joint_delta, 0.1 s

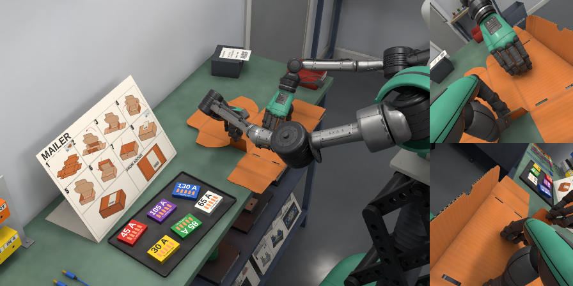R joints 47 11 -52 59 76 -74 -70, 481 11 897, -3 -1 -100, -15 99 0, 83, tips 15 -3 125, 21 96 125, 4 95 124, -13 97 122, -28 97 106. L joints 57 29 -55 51 96 -75 -73, 546 173 941, -9 -4 -99, -15 99 -3, 0, tips 16 -34 123, 21 -46 124, 8 -47 124, -12 -43 120, -28 -49 109. Torso joints 392. Base. Camera -252 1230 2043, 49 -58 -65, -77 -64 -1

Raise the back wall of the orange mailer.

R503493489483487501506501t500500500i501500500m499503503r500500500 L475534505572489535513500t502472488i497521488m497509495r501500500l500500500 B500500500
